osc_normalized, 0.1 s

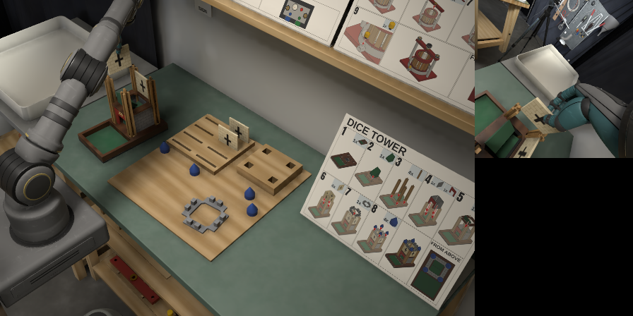R 515 301 271, -1 -9 -100, 0 100 -9, 2, tips 13 32 104, 18 46 103, 4 46 102. Base. Camera -201 -939 1119, 51 53 -68, 71 -70 0

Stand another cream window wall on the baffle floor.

[-0.001, 0.001, -0.015, -0.001, 0.000, -0.004, 1.00, 0.000, 0.000, 0.000, 0.000, 0.000, 0.000, 0.000, 0.000, 0.000, 0.000, 0.000, 0.000]
